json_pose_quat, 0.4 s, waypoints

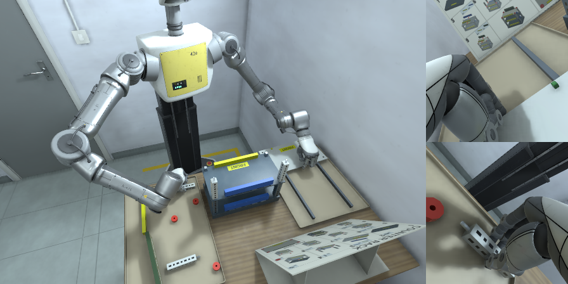R 440 -208 25, 7 29 -96, -97 26 0, 14, tips 17 39 136, 27 71 137, 8 69 139, -11 43 72. L 634 338 32, 20 -5 -98, -95 24 -21, 0, tips 22 -47 87, 19 -52 135, 7 -47 81, -11 -43 72. Base. Camera 1001 -354 871, -62 34 -71, 50 87 -2
{"right": {"position": [0.440, -0.208, 0.025], "rotation": [0.118, -0.601, 0.785, 0.092], "gripper": 0.014, "thumb": [0.017, 0.039, 0.136], "index": [0.027, 0.071, 0.137], "middle": [0.008, 0.069, 0.139], "ring": [-0.011, 0.043, 0.072]}, "left": {"position": [0.634, 0.338, 0.032], "rotation": [0.065, -0.612, 0.784, -0.081], "gripper": 0.000, "thumb": [0.022, -0.047, 0.087], "index": [0.019, -0.052, 0.135], "middle": [0.007, -0.047, 0.081], "ring": [-0.011, -0.043, 0.072]}, "base": [0.000, 0.000, 0.000]}

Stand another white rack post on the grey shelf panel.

{"right": {"position": [0.439, -0.208, 0.026], "rotation": [0.117, -0.601, 0.785, 0.090], "gripper": 0.001, "thumb": [0.022, 0.066, 0.126], "index": [0.026, 0.064, 0.135], "middle": [0.007, 0.056, 0.134], "ring": [-0.012, 0.043, 0.071]}, "left": {"position": [0.635, 0.338, 0.037], "thumb": [0.022, -0.048, 0.087], "index": [0.018, -0.052, 0.135], "middle": [0.007, -0.047, 0.080]}}
